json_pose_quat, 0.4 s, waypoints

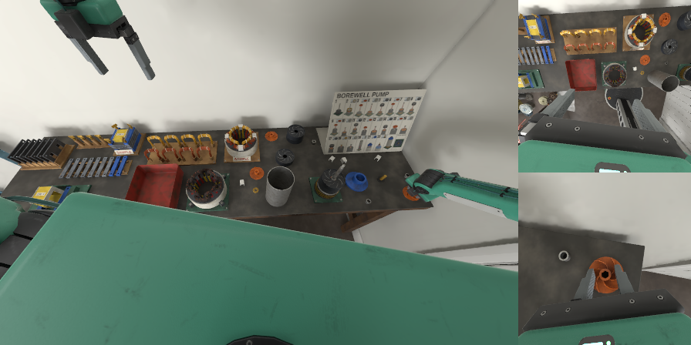R 562 -630 23, 28 -43 -86, -84 -55 1, 38. L 460 384 526, 0 0 -100, 0 -100 0, 110. Base. Camera 120 11 749, 49 9 -86, 18 -98 0
{"right": {"position": [0.562, -0.630, 0.023], "rotation": [0.129, 0.848, -0.457, 0.233], "gripper": 0.038}, "left": {"position": [0.460, 0.384, 0.526], "rotation": [0.001, 1.000, 0.000, 0.000], "gripper": 0.110}, "base": [0.000, 0.000, 0.000]}

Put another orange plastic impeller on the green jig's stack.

{"right": {"position": [0.562, -0.630, 0.022], "rotation": [0.127, 0.851, -0.452, 0.234], "gripper": 0.010}, "left": {"position": [0.459, 0.384, 0.526]}}
